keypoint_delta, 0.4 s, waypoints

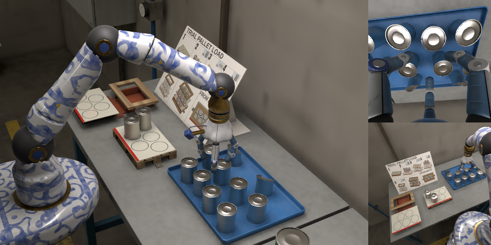R 100 924 1214, -2 100 0, 14 0 99, 62, tips 0 -39 146, 34 20 147, -34 20 146. Base. Camera 1048, 0 55 84, 100 -1 0

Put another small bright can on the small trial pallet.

R615524387507501506499500497t500501500i500500500m500500500 B500500500
